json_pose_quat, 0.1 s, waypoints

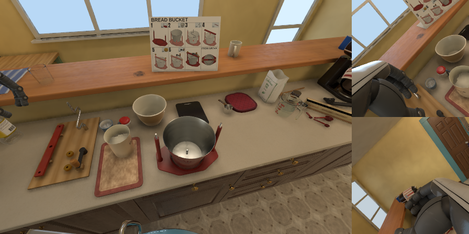R 506 -446 582, 99 0 -14, 0 -100 0, 40, tips 15 19 124, 21 74 125, 4 74 125. L 345 457 395, -2 -9 -100, -100 -7 2, 30, tips 15 -24 125, 24 -69 126, 6 -69 125. Base. Head 5 46. Camera 104 7 642, 70 6 -72, 8 -100 0
{"right": {"position": [0.506, -0.446, 0.582], "rotation": [0.000, 0.755, 0.001, 0.655], "gripper": 0.040, "thumb": [0.015, 0.019, 0.124], "index": [0.021, 0.074, 0.125], "middle": [0.004, 0.074, 0.125]}, "left": {"position": [0.345, 0.457, 0.395], "rotation": [0.040, 0.731, -0.681, 0.025], "gripper": 0.030, "thumb": [0.015, -0.024, 0.125], "index": [0.024, -0.069, 0.126], "middle": [0.006, -0.069, 0.125]}, "base": [0.000, 0.000, 0.000], "head": [0.081, 0.799]}

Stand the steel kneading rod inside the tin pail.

{"right": {"rotation": [-0.001, 0.756, 0.004, 0.654], "thumb": [0.015, 0.020, 0.124], "middle": [0.004, 0.075, 0.125]}, "left": {"position": [0.355, 0.458, 0.388], "rotation": [0.031, 0.727, -0.686, 0.021], "gripper": 0.029, "thumb": [0.015, -0.024, 0.124], "middle": [0.006, -0.068, 0.125]}, "head": [0.087, 0.798]}
